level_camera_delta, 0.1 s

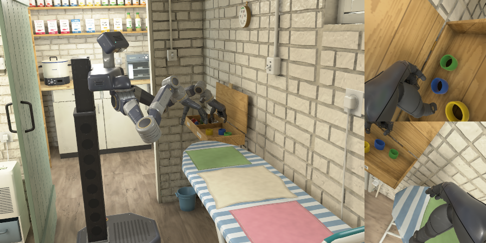R 42 474 1718, 0 100 0, 97 0 23, 96, tips 15 -12 123, 21 106 124, 4 106 125, -13 107 122, -28 104 102. L 206 564 2057, 1 98 20, -98 -3 21, 37, tips 15 -11 125, 15 -83 125, 6 -44 74, -10 -40 66, -21 -39 60. Base. Camera 651, -1 26 96, 100 3 0

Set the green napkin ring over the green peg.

R500500500 L517500473498516499501t500501500i500500500m500500499r500500499l499500499 B500500500
